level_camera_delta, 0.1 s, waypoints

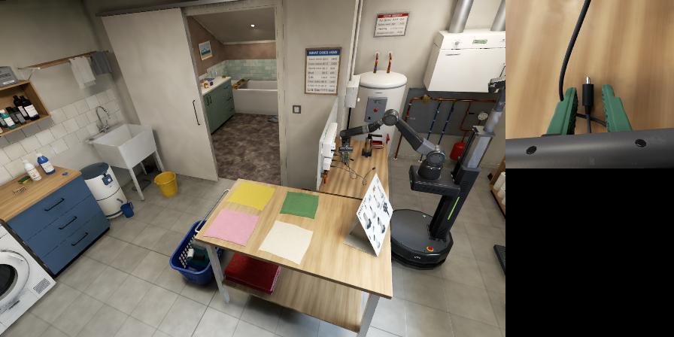R 686 1218 1804, -10 84 -54, -98 0 18, 27. Base. Camera 1252, -5 56 83, 100 9 0

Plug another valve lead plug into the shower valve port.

R500500500500500500501 B500500500
